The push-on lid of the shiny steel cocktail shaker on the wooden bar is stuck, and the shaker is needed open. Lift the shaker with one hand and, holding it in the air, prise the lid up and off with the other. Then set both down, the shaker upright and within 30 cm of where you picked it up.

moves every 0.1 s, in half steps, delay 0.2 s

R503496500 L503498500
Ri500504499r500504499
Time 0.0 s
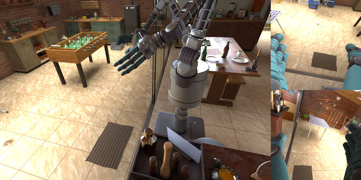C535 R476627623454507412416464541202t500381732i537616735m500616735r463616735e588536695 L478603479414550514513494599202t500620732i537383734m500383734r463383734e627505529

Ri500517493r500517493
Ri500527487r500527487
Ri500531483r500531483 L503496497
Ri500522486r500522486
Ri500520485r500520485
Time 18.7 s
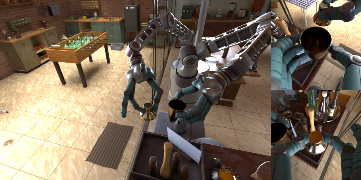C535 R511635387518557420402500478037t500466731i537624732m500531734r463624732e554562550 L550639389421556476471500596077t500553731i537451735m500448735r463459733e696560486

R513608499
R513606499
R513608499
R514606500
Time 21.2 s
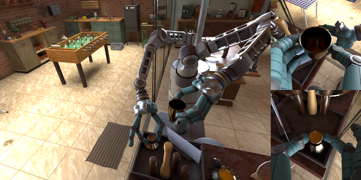C535 R515688385516557420402500481044t500462732i537624732m500534734r463624732e542588546 L550639389421556476471500596077t500553731i537451735m500448735r463459733e696560486

Rt500487500i500521486m500513500r500521486
Ri500520486r500520486
Ri500516488r500516488
R501494504m500502500
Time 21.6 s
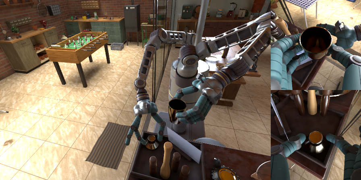C535 R515688385516557420402500481075t500447732i537650717m500550734r463650717e542588547 L550639389421556476471500596077t500553731i537451735m500448735r463459733e696560486

R500476514i500503497r500503497
R496452527
R485432541i500502498r500502498e503450523
R476426552i500504496r500504496 L500494503500498500500
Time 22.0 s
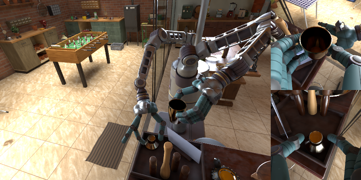C535 R515685386515557419402499481079t500445732i537662709m500553734r463662709e541584549 L550639389421556476471500596077t500553731i537451735m500448735r463459733e696560486

R462428564501498499500 L486494497500490500500
R451430572 L469494492500478500500
R441436579i500505495r500505495 L452494486499468499500
R441442582 L445494485499462499500
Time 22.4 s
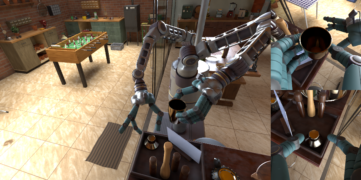C535 R509672397515557419402499482079t500445732i537661710m500553734r463661710e540572559 L548638388422556473467499595077t500553731i537451735m500448735r463459733e692555486

R442454584501500499500 L445494485499462499500
R446462579501502499500 L448494485499464501500
R451468578501502499500 L452494483499466501500
R451468578501502499500 L452494480499466501500e354416490
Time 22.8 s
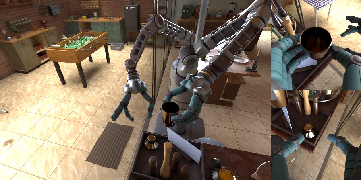C535 R497662413514557419402499482079t500445732i537661710m500553734r463661710e537564572 L538638383431556455445500583077t500553731i537451735m500448735r463459733e669532486

R449468582501502499500 L450492482499464499500e350426489
R448468584501502499500 L448492482499464499500e347440489
R446468585500502500500 L449494480497464500500
R445468586500502500500 L448494479497462500500
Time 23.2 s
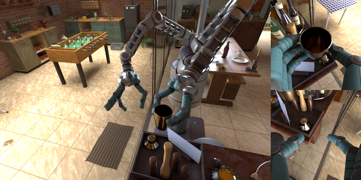C535 R486656428512557419401500485079t500445732i537661710m500553734r463661710e534559584 L527637378444556439426500567077t500553731i537451735m500448735r463459733e640516486

R444464588501502499500 L445492479497462500500
R444464591501502499500 L441498477499462501500
R442466592501504499500 L441506475499462501500
R444468591 L443524475497462500500
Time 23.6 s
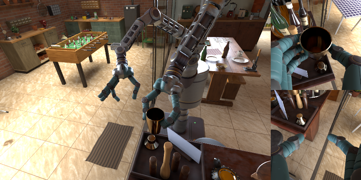C535 R473649448510557418401500488079t500445732i537661710m500553734r463661710e533555595 L515637372465556425409500542077t500553731i537451734m500448735r463459733e609510486

R445468586501502499500e499494533 L448544476497464500500
R455472574501502499500 L460572480496472501500
R468476555 L477592483496482501500
R484486530 L497602486496490501500
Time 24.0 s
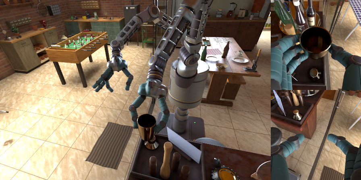C535 R462644463508557418400500490079t500445732i537661710m500553734r463661710e533552605 L505645367483556419402500520077t500553732i537451734m500448735r463459733e579514480

L506598489
R504494501 L508590494499500501500
L511582497
L511572500
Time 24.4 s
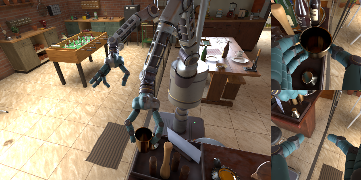C535 R459642469508557418400500491079t500445732i537661710m500553734r463661710e533552606 L503666364489554417401500513077t500553732i537451734m500448735r463459733e555524476

L510564501
R503498503 L508548500
L507530501
L507518501
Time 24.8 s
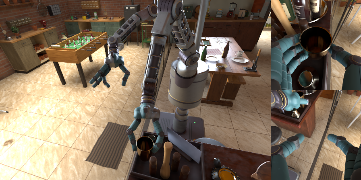C535 R459642469508557418400500491079t500445732i537661710m500553734r463661710e533552606 L504681364489554416401500513077t500553732i537451734m500448735r463459733e544533471

L506514503
L503508503
hold
hold
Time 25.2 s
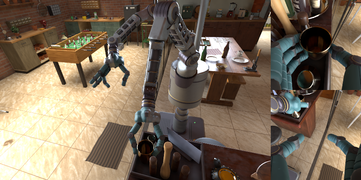C535 R459642469508557418400500490079t500445732i537661710m500553734r463661710e533552606 L505685363489554416401500513077t500553732i537451735m500448735r463459733e542535470

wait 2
L503500503t500475495i500515497m500519496r500506499
Lt500491499i500506499m500507499r500502500
Lt500501500i500499500m500499500r500499500
Lt500501500
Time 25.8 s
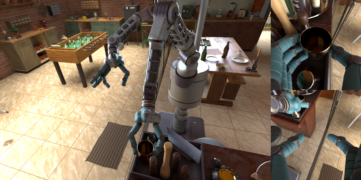C535 R459642469508557418400500490079t500445732i537661710m500553734r463661710e533553606 L505686363489554417401500513080t500555732i537450735m500447735r463458733e542535470

Lt500501500i500498500m500498500r500498500
Lt500502500i500498500m500498500r500498500
Lt500505500i500494500m500495500r500494500
Lt500511500i500489500m500490500r500483501
Lt500514500i500486500m500487500r500479501
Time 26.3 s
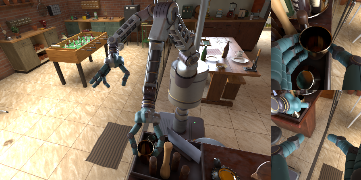C535 R459642469508557418400500490079t500445732i537661710m500553734r463661710e533552606 L505686363489554417401500513087t500558732i537446735m500443735r463454733e542535470

Lt500510500m500491500r500483501
Lm500497500
hold
L503494503
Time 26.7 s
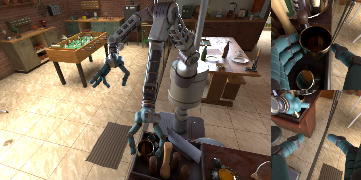C535 R459642469508557418400500490079t500445732i537661710m500553734r463661710e533552606 L505686363489554417401500513108t500569732i537434735m500433735r463435735e542535470

L503480508r500499500
L503462517
L501446524
L501438530
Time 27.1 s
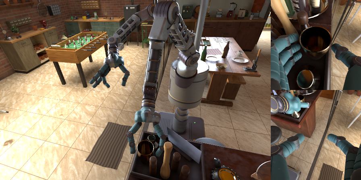C535 R459642468508557419400501490079t500445732i537661710m500553734r463661710e533552606 L505683365489554417401500513108t500569732i537434735m500433735r463434735e544533471

L496430544
L489422559
L480416571
L479412572
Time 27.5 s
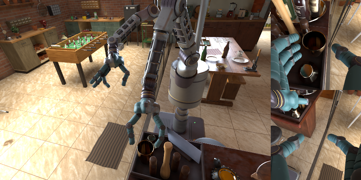C535 R459642469509557419400501490079t500445732i537661710m500553734r463661710e533553606 L503668375488554417401500514108t500569732i537434735m500433735r463434735e556523477

L478410571
L477410568
L480424557
L485442541
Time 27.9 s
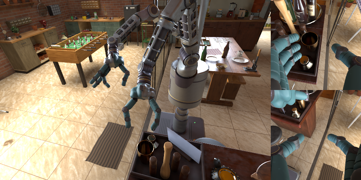C535 R459642469509557419401501490079t500445732i537661710m500553734r463661710e533553606 L499652388488555417401500514108t500569732i537434735m500433735r463434735e572515482

L493468521
L499486507
L501496501
hold
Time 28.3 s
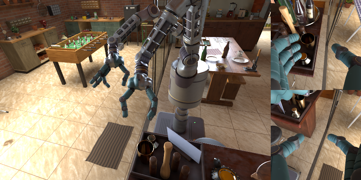C535 R459642469508557418400501490079t500445732i537661710m500553734r463661710e533553606 L497645393489555417401500513108t500569732i537434735m500433735r463434735e578513483

hold
hold
hold
L506494503
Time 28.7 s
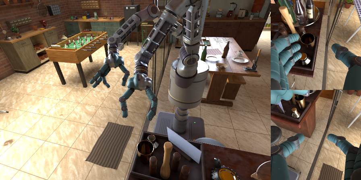C535 R459642469508557418400500490079t500445732i537661710m500553734r463661710e533553606 L496645393489554417401500513108t500569732i537434735m500433735r463434735e578513483

hold
hold
L504496501
hold
hold
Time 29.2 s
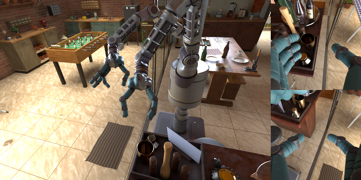C535 R459642469508557418400500490079t500445732i537661710m500553734r463661710e533553606 L497645393489554417401500513108t500569732i537434735m500433735r463434735e578513483

hold
hold
hold
hold
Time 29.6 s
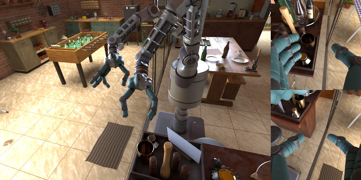C535 R459642469508557418400500490079t500445732i537661710m500553734r463661710e533553606 L497645393489554417401500513108t500569732i537434735m500433735r463434735e578513483

hold
hold
hold
hold
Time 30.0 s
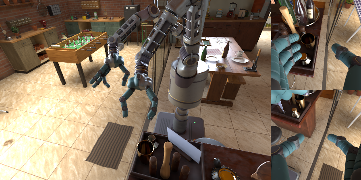C535 R459642469508557418400500490079t500445732i537661710m500553734r463661710e533553606 L497645393489554417401500513108t500569732i537434735m500433735r463434735e578513483

done
